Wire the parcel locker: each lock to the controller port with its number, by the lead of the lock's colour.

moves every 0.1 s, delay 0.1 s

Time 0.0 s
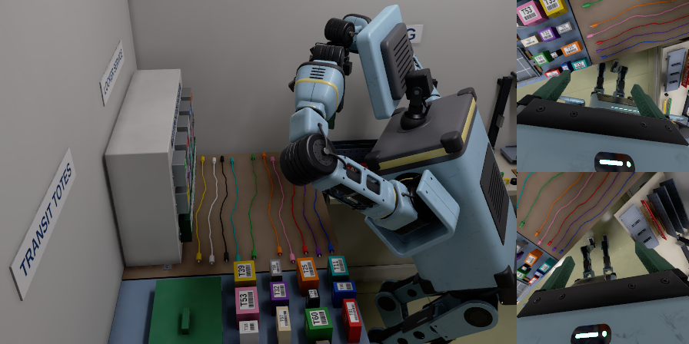C532 R558671639500600501542499591110e611642686 L540663559499600501542500591110e525640490

hold
B500499504
B501498515
B502496529
B503494543
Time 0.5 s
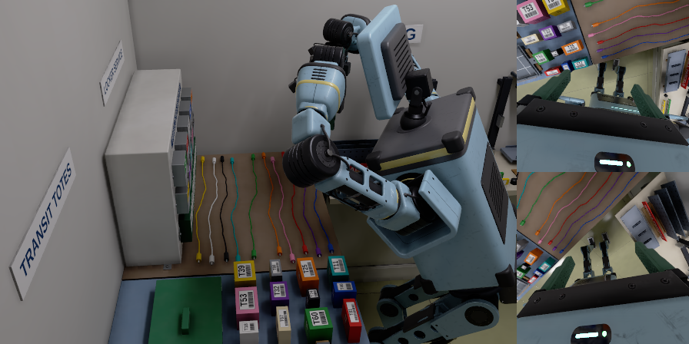C532 R554671636500600501538499592110e606642686 L541663556499600501538500593110e528640486

B504492554
B504490563
B504489570
B505489573
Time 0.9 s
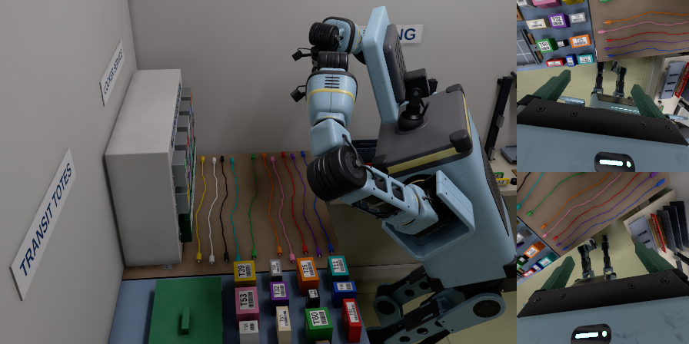C532 R541671625500600501520499598110e583642684 L543663544499600501520500598110e544640473

B505490571
B505490567
B504491561
B503492552
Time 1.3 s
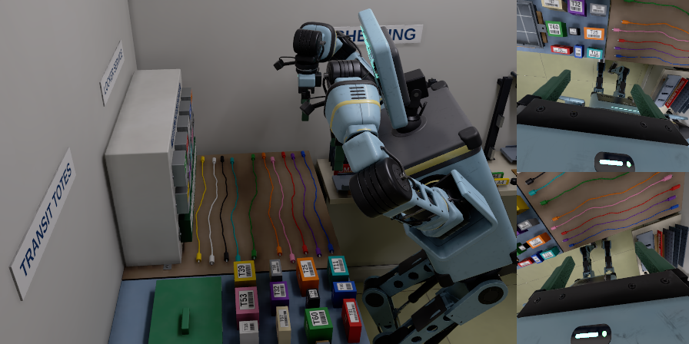C532 R530671609500600501500499600110e558642676 L548663531499600500499500600110e563640461

B503494540
B502496526
B501499512
hold
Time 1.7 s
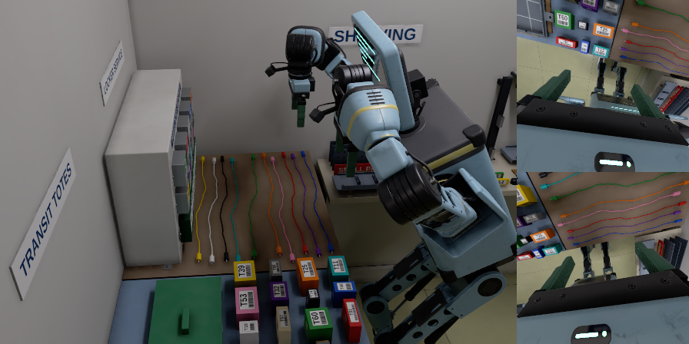C532 R525671602500600501491499600110e548642670 L550663525499600500491500600110e573640457

hold
hold
hold
hold
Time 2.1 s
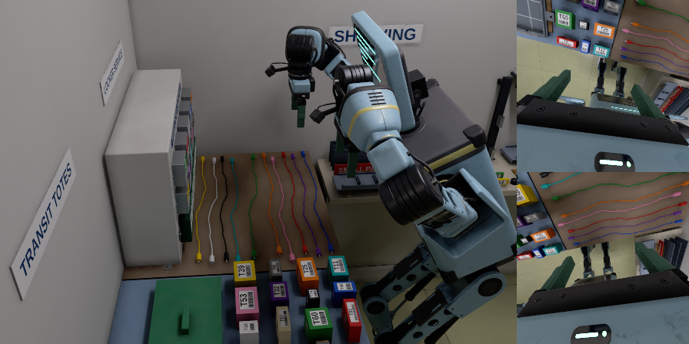C532 R526671602500600501491499600110e548642671 L551663525499600500491500600110e572640457

hold
L499503497500503500500
L498508494500506500500
L496514488500511500500
L494518484500515500500
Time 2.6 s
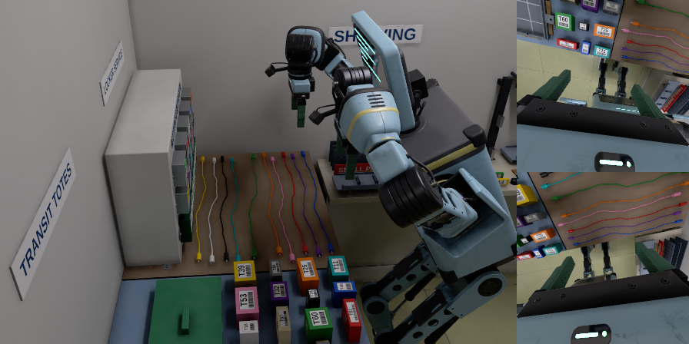C532 R526671602500600501491499600110e548642671 L550665523499600500497500600110e572643455

L493521482500517500500
L493522482500518500500
L494522482500518500500
L494520483500516500500
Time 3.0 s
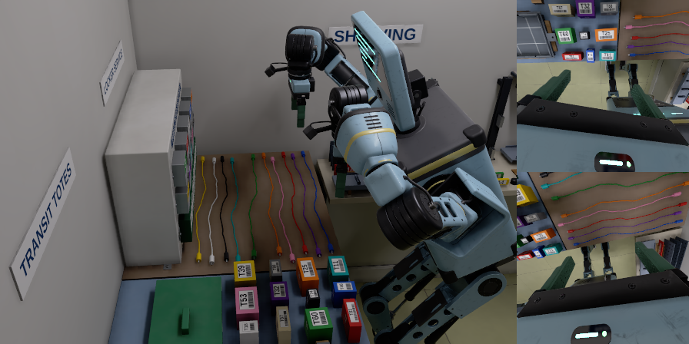C532 R526671602500600501491499600110e548642671 L547674515499600500524500597110e572653448

L495515487500512500500
L497509492500508500500
L499504497500504500500
hold
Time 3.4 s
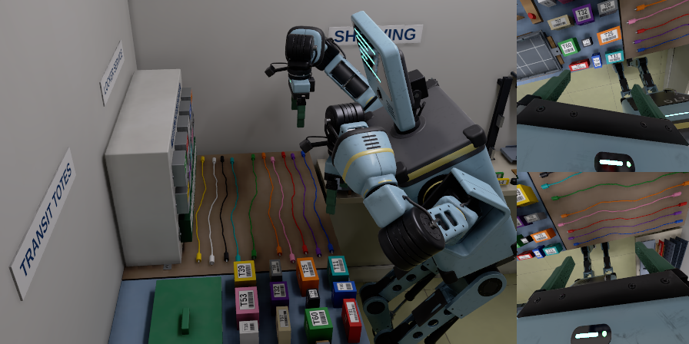C532 R526671602500600501491499600110e548642671 L545680510499600501539500592110e572658445

L500500500
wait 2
R500500499
R501501497498501499500
R502502495496503498500
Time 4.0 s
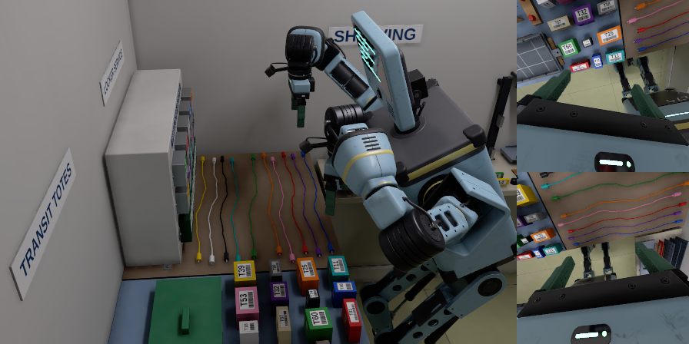C532 R526671602500600500491500600110e548643671 L545680510499600501539500592110e572658445

R504502492495504498500
R505502489493506497500
R506502486491507495500e501502504
R507502483489509494500e501502504
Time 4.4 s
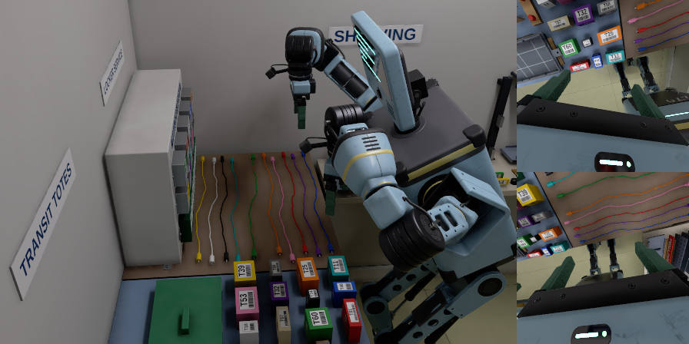C532 R528672598504600491499509600110e548644672 L545680510499600501539500592110e572658445

R509501481488511493500e501504505
R510500479487512491500e500505505
R511498477486514488500e500506506
R512495475485515486500e500506507
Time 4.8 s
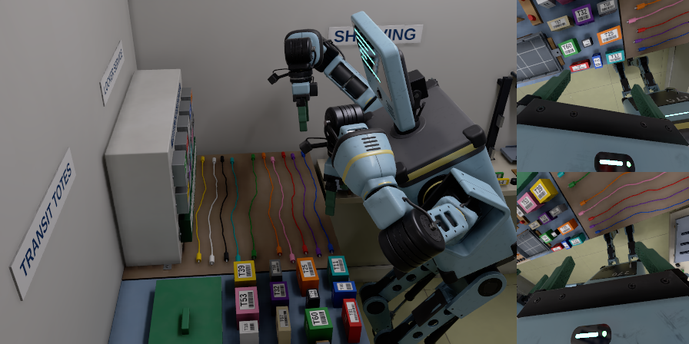C532 R532672589513595471518526595110e548646674 L545680510499600501539500592110e572658445

R512492474484517484500e500507507
R511488473483519481500e500508508
R510485473483520479500e500509508
R509480474483521476500e501508508
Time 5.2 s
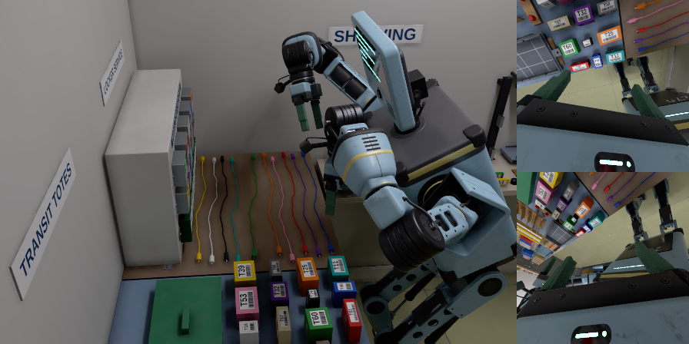C532 R537668577525580445551538577110e548649677 L545680510499600501539500592110e572658445

R506477475484521472500e501508508
R502473477484522469500
R498470480483523467500
R493468484483523464500
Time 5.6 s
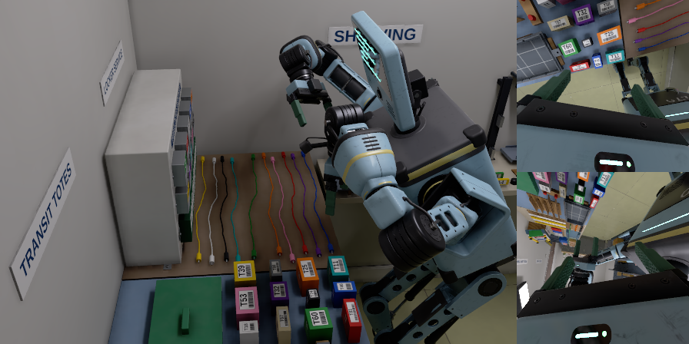C532 R539657566530551419586522546110e548653681 L545680510499600501539500592110e572658445

R487467488484522461500
R481468492484521459500
R474470497484520457500
R468473502484520455500
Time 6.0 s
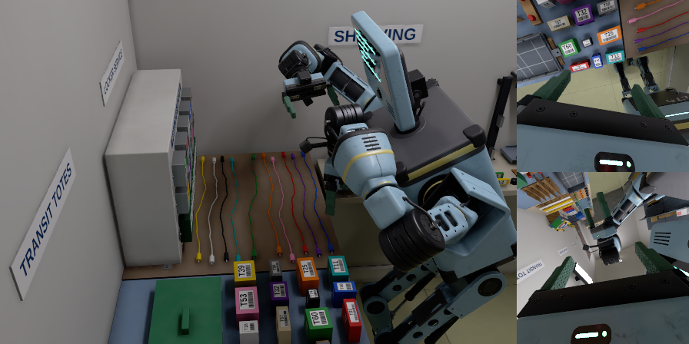C532 R533643562519513403595472514110e549657685 L545680510499600501539500592110e572658445

R463478507484519455500
R460483511483519453500
R457490516482518453500
R455498521482518454500
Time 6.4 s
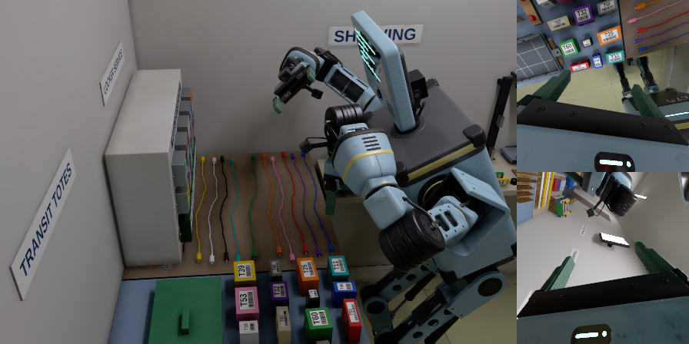C532 R516634565488486402556418505110e551661689 L545680510499600501539500592110e572658445

R454506525482517455500
R456514527481517456500e504510508
R458521530481518457500
R462526532481518459500
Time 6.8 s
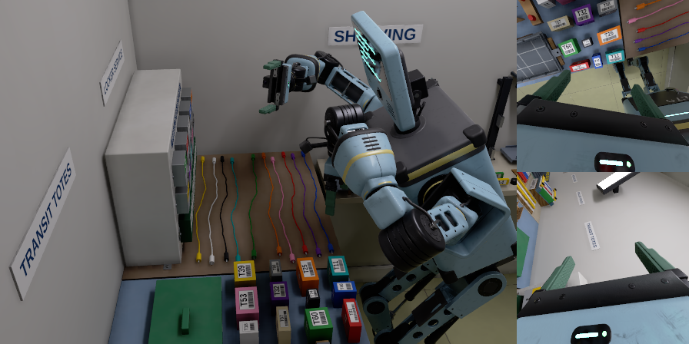C532 R496638576451481415495403524110e553665693 L545680510499600501539500592110e572658445

R467533533482518461500
R472537534482518463500e506506507
R477539534483518465500e506504506
R483541533484519468500e505505506
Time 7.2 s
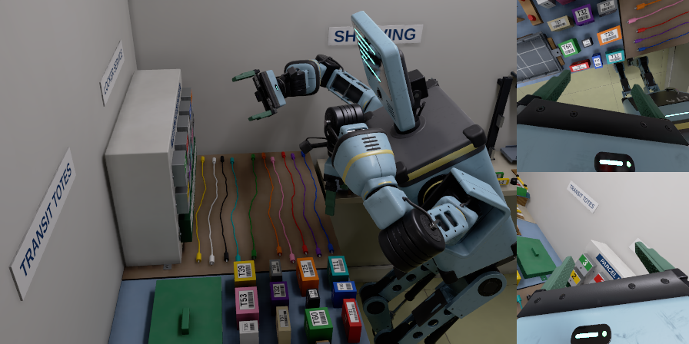C532 R483653591423498436455430555110e555669696 L545680510499600501539500592110e572658445

R489542533485519471500
R494541531487518473500
R498539529488518475500
R501536527490517478500
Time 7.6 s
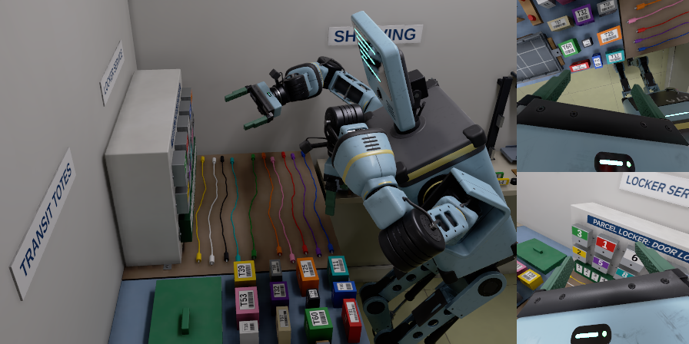C532 R478671605413523457451466581110e557672698 L545680510499600501539500592110e572658445

R504533525491516481500
R506529522493514483500e504501503
R507526519494513485500e504499503
R507522517495512488500
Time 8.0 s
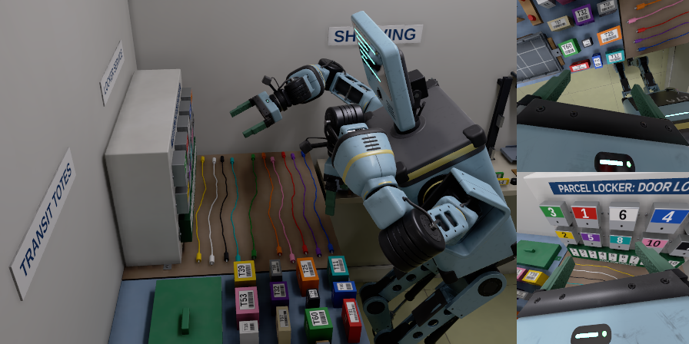C532 R480685616414543473466490593110e559673700 L545680510499600501539500592110e572658445

R507519514496510490500
R506514511497507492500
R504510508499505494500
R503506505499504496500
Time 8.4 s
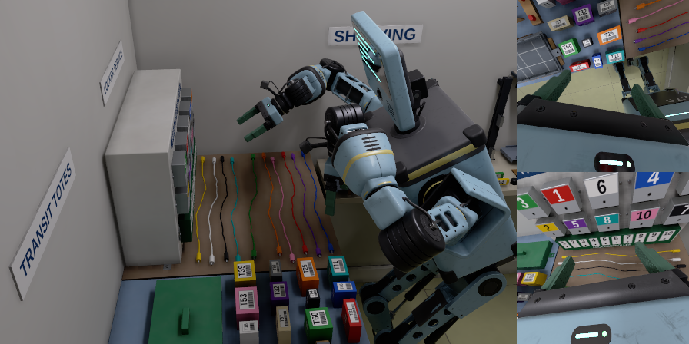C532 R483693621418554482478499598110e560674701 L545680510499600501539500592110e572658445

R501503502
hold
R500500500
hold
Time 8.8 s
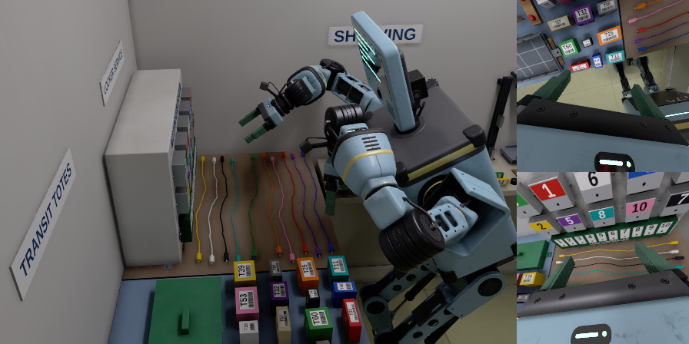C532 R484694622419556484481500598110e560675701 L545680510499600501539500592110e572658445

hold
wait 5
R493511510500500500460
R486523521500500500460
R480531529500500500460
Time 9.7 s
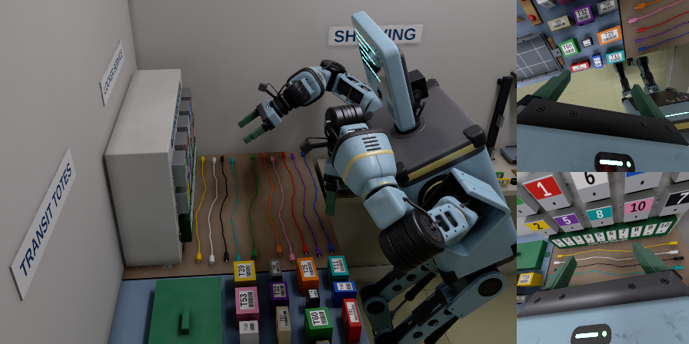C532 R481699626419556484481500598088e562678703 L545680510499600501539500592110e572658445

R478534532500500500460
R477536534500501500460
R479534533500503500473
R484527527499509498500e500504501
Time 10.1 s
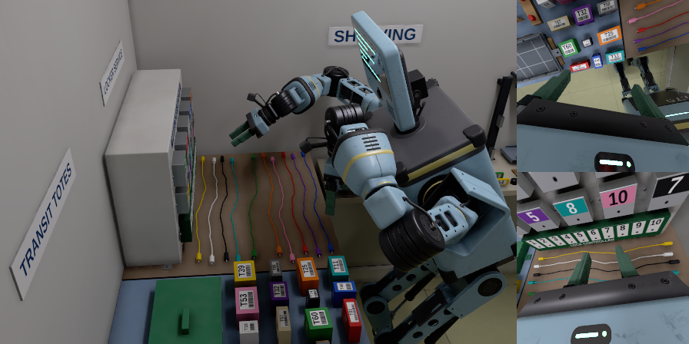C532 R471714641419556485482500598032e567685706 L545680510499600501539500592110e572658445

R488519521498515497500 Le502497500
R491515517498518496500
R492516518497519495500
R492517518497519495500
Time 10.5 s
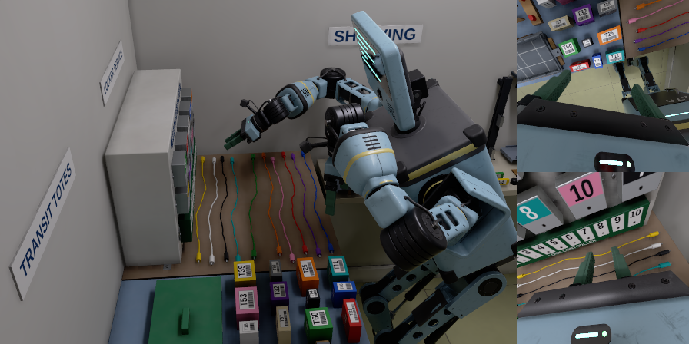C532 R466722649421561503508504600032e562684704 L545680510499600501539500592110e573657445

R491515518497519496500
R492516518497519496500
R493516517498518496500
R493516517498518496500
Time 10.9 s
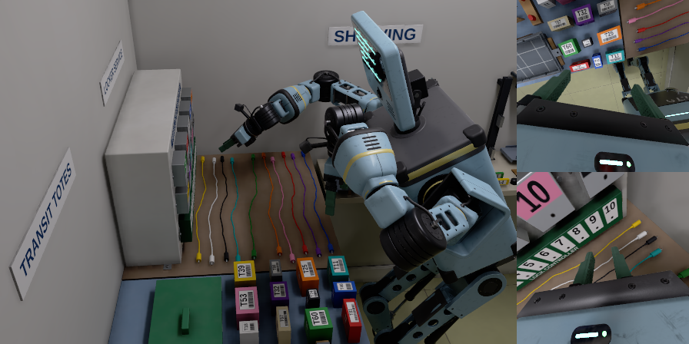C532 R463729657429566523536507593032e556686699 L545680510499600501539500592110e573657445

R493515518497519496500
R493516518497519495500
R493516517498518495500
R493515517498518496500
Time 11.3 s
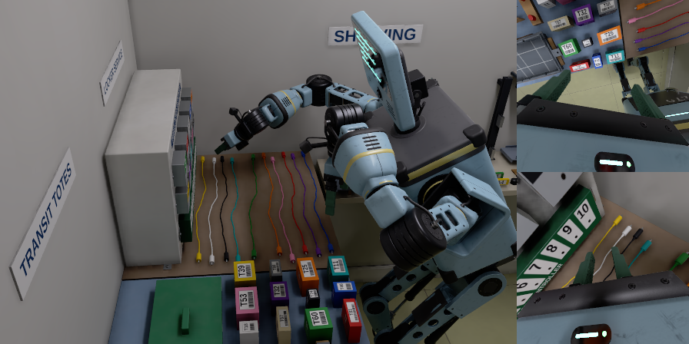C532 R459736665442572539561507579032e549688694 L545680510499600501539500592110e573657445

R494515517497518496500e484502485
R494514517497518496500e484501484
R493513517497518496500
R492512517497518496500
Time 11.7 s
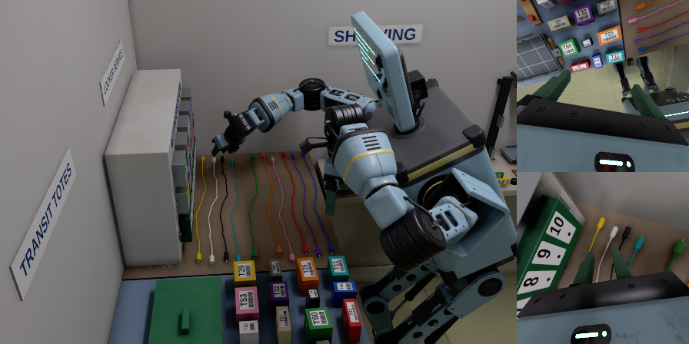C532 R456742673459577549581505558032e543689687 L545680510499600501539500592110e573657445

R491510518498518495500
R492508519498519495500
R494507518497518496500
R496509519498512497500
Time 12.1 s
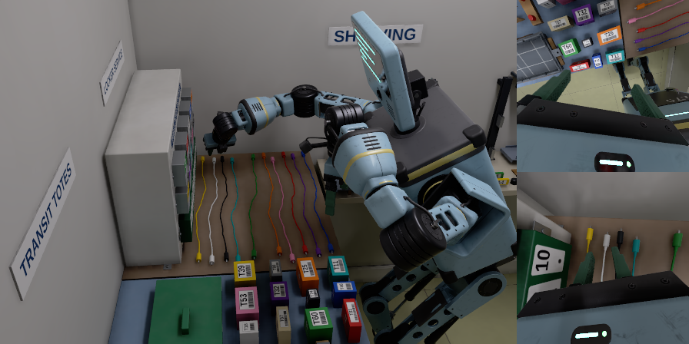C532 R453746681480581555594501533032e536692677 L545680510499600501539500592110e573657445

R497511518499507499500
R498507511500503500500
hold
hold
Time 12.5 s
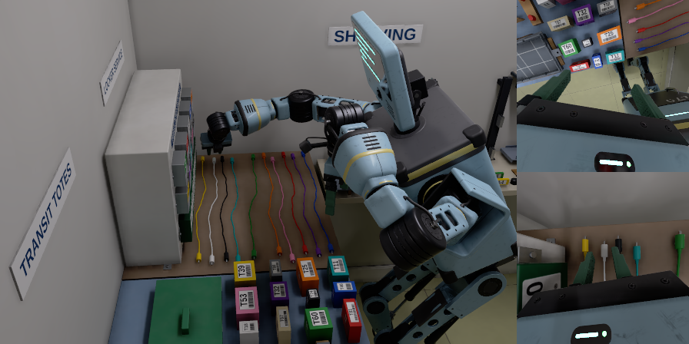C532 R452749686484582555596500527032e534694674 L545680510499600501539500592110e573657445

hold
hold
R498511499500502500500
R496522498500503500500
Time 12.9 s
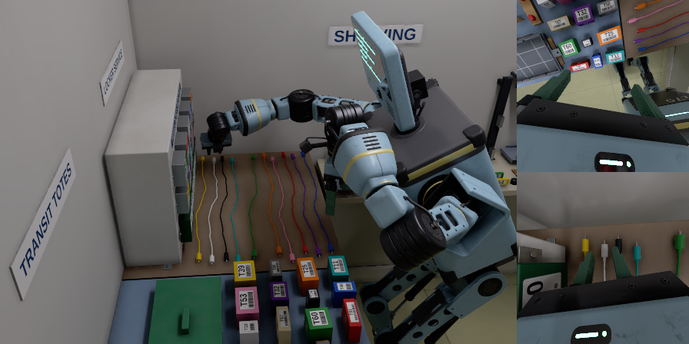C532 R452750686485582556597500526032e534695673 L545680510499600501539500592110e573657445

R496525498500502500500
R498520500500502500500e496507490
R500515500
R500510500
